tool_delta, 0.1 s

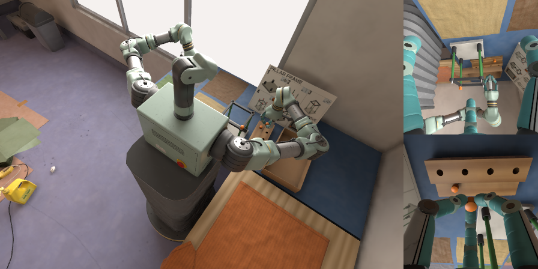R 447 948 683, 0 100 1, -89 1 -47, 13, tips 0 -14 146, 13 7 146, -13 7 146. L 40 825 914, 38 84 -39, 33 27 91, 142, tips 0 82 147, 71 -41 147, -71 -41 147. Base. Camera 1875, 6 85 53, 100 -7 0

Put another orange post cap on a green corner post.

R499500442500500500487t500505498i494497497m506497497 L500500500 B500500500
